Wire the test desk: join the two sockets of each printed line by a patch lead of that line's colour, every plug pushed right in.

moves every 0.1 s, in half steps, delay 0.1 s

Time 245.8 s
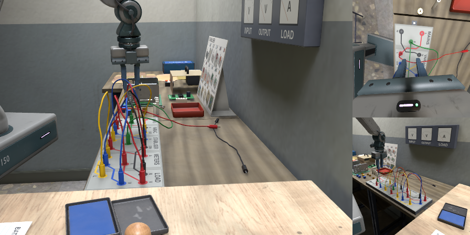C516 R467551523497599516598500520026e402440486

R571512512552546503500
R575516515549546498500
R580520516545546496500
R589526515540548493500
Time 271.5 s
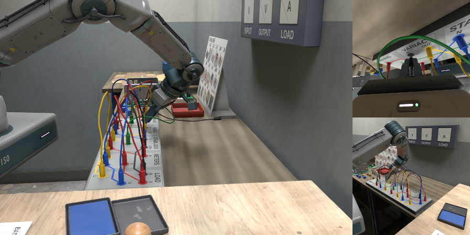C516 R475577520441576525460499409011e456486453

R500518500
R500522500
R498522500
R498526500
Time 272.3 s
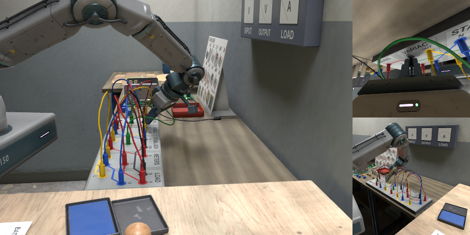C516 R475579520439575526460499409011e457489453

R500498500498500498500
hold
hold
hold
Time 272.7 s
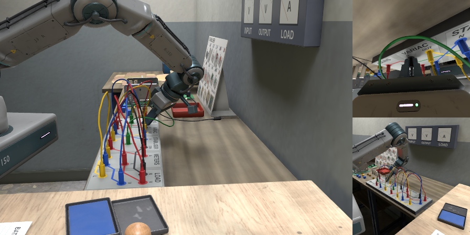C516 R475579520440576525460499409011e456488453

hold
R498506500498502498500
R498512500
R498520500
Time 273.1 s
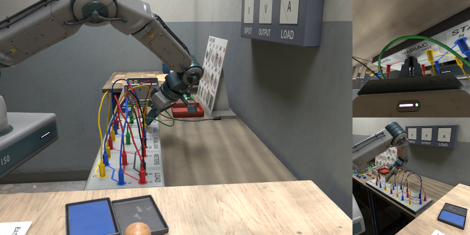C516 R475579520441577525459499409011e456488453

R498528500
hold
hold
R498528500498500498490
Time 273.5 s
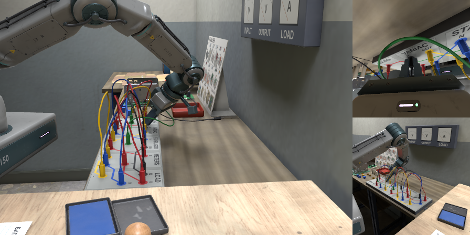C516 R475580520440576526459499409011e457489453

R498530500
R498532500
R498534500497500495500
hold
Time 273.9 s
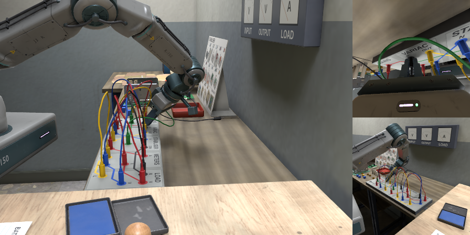C516 R475580520439575527459499409010e457489453

hold
R498534500
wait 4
R498536500
hold
hold
R502506500
R498510500497500495513
hold
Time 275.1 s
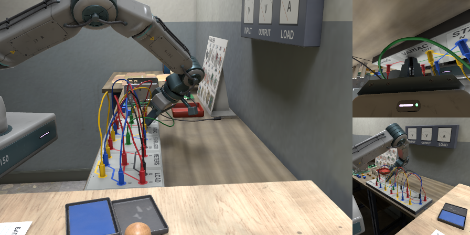C516 R475580520440575526459499409010e457489453

hold
hold
R500498500
R500488500
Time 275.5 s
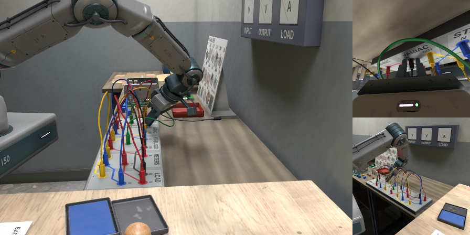C516 R475581520441576526459499409023e457488453

R500472500
R503442496498502498500
R509418495499502496500
R526400490496504489500
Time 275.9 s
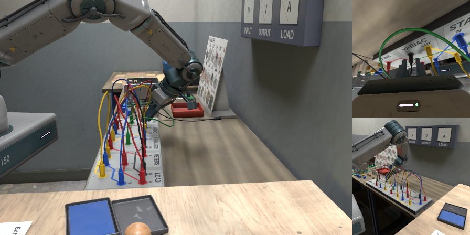C516 R475575520442577525459499409023e454484453

R549396484493504483500
R575410491487500471500
R591432504483496458500
R593460526479488448500
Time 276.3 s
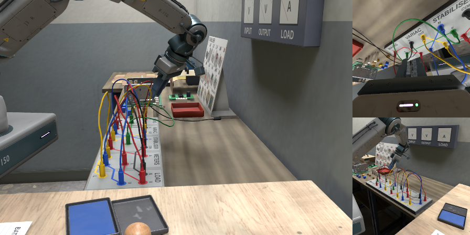C516 R485554517453586522457500410023e447472455

R588484544476480441500
R580508552476474437500
R577524550479470435500
R572538543483470436500
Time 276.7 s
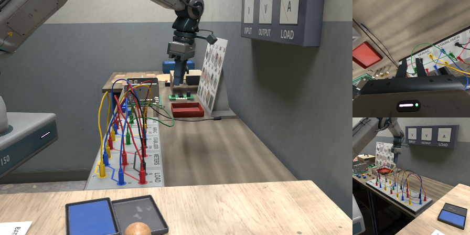C516 R504549525490599504469500405023e444467469

R572550539489470435500
R569560546492472438500
R565564556494476442500
R563566572497482447500
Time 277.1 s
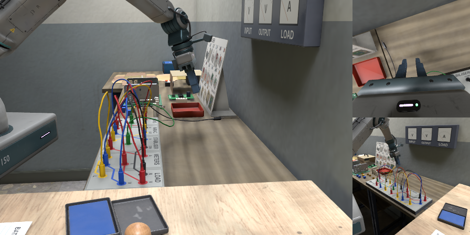C516 R519558534535594496489500401023e442465480

R559566583498486451500
R552564588499490457500
R546564585500492464500
R536562571501494472500e511574577
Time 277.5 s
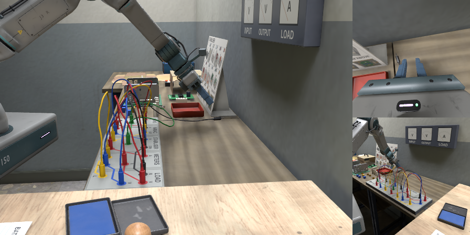C516 R532571550565576499499500400023e443474501

R526556551501496480500
R515544529500498488500
R506534513499500494500
R501518506
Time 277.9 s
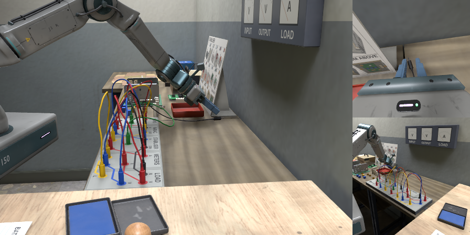C516 R538582561576565502502500400023e445487513

hold
hold
hold
hold
R500506498
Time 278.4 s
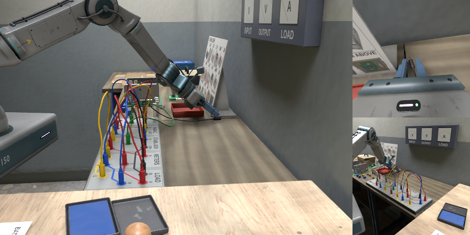C516 R538584562577564501502500400023e445489514

R501510496
R500512498
R500512500
R500510500
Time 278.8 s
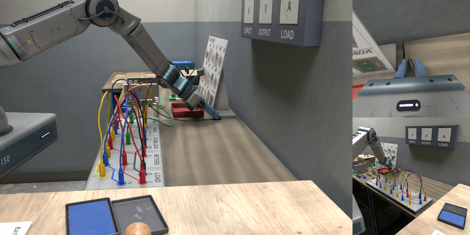C516 R538586562577564501502500400023e445490514

R500508500
R500504500
R500504500500500500477
hold
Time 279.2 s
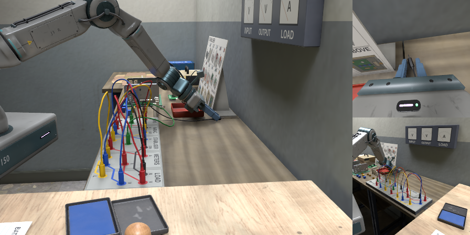C516 R538587562577564501502500400023e446491515

hold
hold
R500502500
R496490497
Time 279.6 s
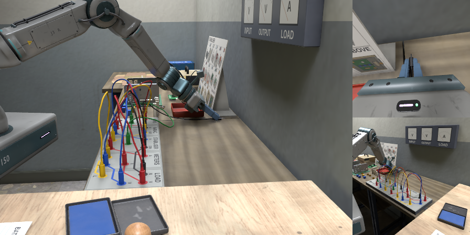C516 R538587562577564501502500400010e446491515

R491474494501498504500
R476448486501496508500
R458428474500494514500
R441416463498492522500
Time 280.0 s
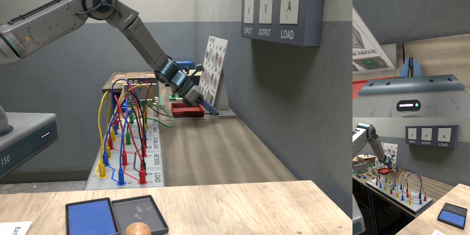C516 R535580560574567503504500400010e444485512

R428412457497490528500
R423414454497490530500
R419418453496488534500
R417424453495486538500
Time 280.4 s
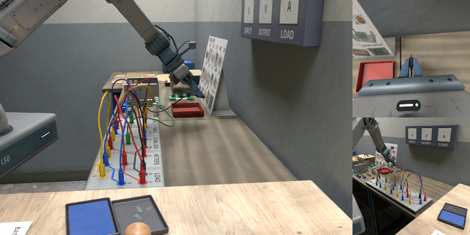C516 R520562551560580506511500401010e437465497

R413430452493486541500e481456399
R407438453490484549500e489472413
R400446458488480555500e494486430
R391460473485476560500
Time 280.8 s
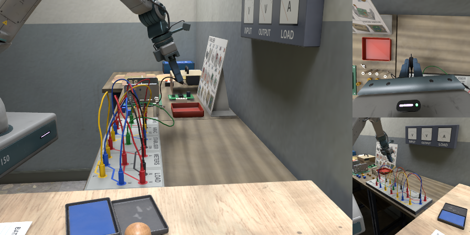C516 R501547541532595506522499402010e432455478

R386476488481474562500
R390506511477474561500
R399536531475474561500
R410564537473478560500
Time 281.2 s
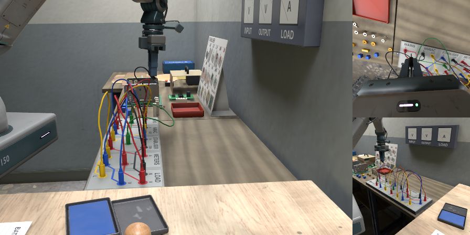C516 R478545540490599495539499408010e435457473

R424582531472484556500
R428592518473488550500
R430592506476492543500
R436580493483496529500
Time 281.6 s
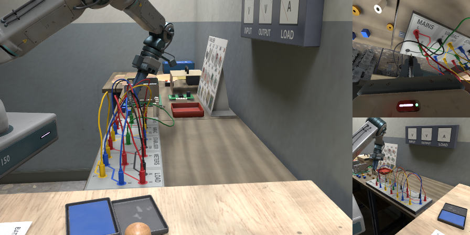C516 R462562546454585473550500413010e449477488

R446562487491498519500
R462538485
R478522488500500502500
R489510492
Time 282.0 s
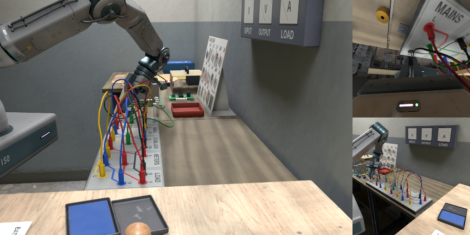C516 R452574544445577467551500414010e454486492

hold
R500500500500500500500
hold
R500498500500500500504
R502500500502500502500
